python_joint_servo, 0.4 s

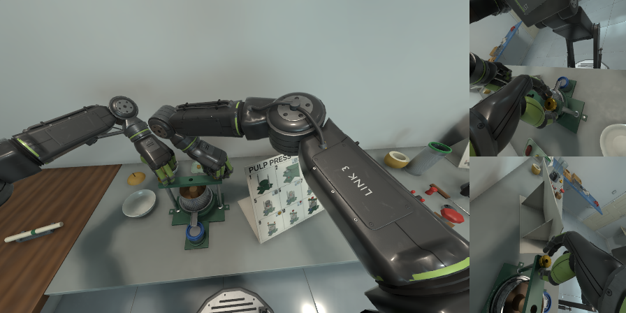R joints 104 -12 -108 62 106 -115 170, 455 27 227, 0 -1 -100, -19 -98 1, 36, tips 15 21 124, 24 72 125, 6 72 125, -10 40 64, -22 40 58. L joints 92 44 -91 80 128 -94 -94, 453 202 224, 0 -1 -100, 67 74 -1, 36, tips 15 -21 124, 24 -72 125, 6 -72 125, -10 -41 64, -22 -40 58. Torso joints 449. Base. Camera 107 -4 624, 73 -6 -68, -8 -100 0
right.servo_j([1.809, -0.214, -1.882, 1.079, 1.842, -2.013, 2.968])
right.gripper.move(0.036)
right.move_thumb(0.015, 0.021, 0.124)
right.move_index(0.024, 0.072, 0.125)
right.move_middle(0.006, 0.072, 0.125)
right.move_ring(-0.010, 0.040, 0.064)
right.move_little(-0.022, 0.040, 0.058)
left.servo_j([1.608, 0.767, -1.585, 1.394, 2.242, -1.643, -1.645])
left.gripper.move(0.036)
left.move_thumb(0.015, -0.021, 0.124)
left.move_index(0.024, -0.072, 0.125)
left.move_middle(0.006, -0.072, 0.125)
left.move_ring(-0.010, -0.041, 0.064)
left.move_little(-0.022, -0.040, 0.058)
torso.move(0.449)
base.move(0.000, 0.000, 0.000)

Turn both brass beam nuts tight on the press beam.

right.servo_j([1.795, -0.134, -1.800, 1.324, 1.591, -1.979, 2.715])
right.move_thumb(0.015, 0.022, 0.124)
right.move_ring(-0.010, 0.040, 0.065)
right.move_little(-0.021, 0.040, 0.059)
left.servo_j([1.617, 0.900, -1.596, 1.550, 2.218, -1.397, -1.313])
left.gripper.move(0.037)
left.move_index(0.024, -0.073, 0.125)
left.move_middle(0.006, -0.071, 0.125)
left.move_ring(-0.010, -0.041, 0.066)
left.move_little(-0.021, -0.040, 0.059)
